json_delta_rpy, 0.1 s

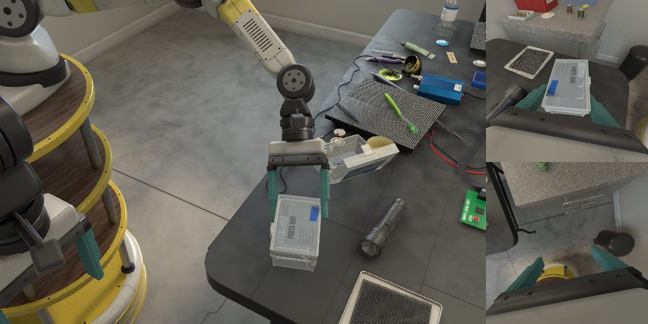R 655 -281 216, 0 0 -100, 0 -100 0, 110. L 806 144 62, 37 -63 -69, -93 -28 -25, 90. Camera 1000 -411 701, -38 65 -66, 87 50 0

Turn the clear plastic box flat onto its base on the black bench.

{"left": {"position": {"x": 0.1, "y": -0.1, "z": -1.2}, "rotation": {"roll": -0.5, "pitch": 0.0, "yaw": 0.0}, "grip": 0.78}}
